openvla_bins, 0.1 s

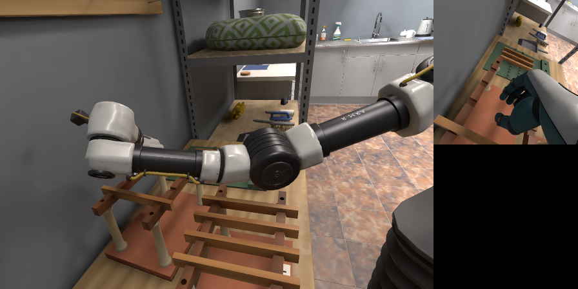R -204 68 628, -16 82 55, 34 -48 81, 24, tips 15 27 124, 21 66 126, 4 66 126, -12 66 121, -27 68 109. Base. Camera 583, -9 -88 -47

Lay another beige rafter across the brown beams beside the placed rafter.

128 127 131 127 128 128 63 128 128 128 128 128 128 128 128 128 128 128 128 128 128 128 124 120 123
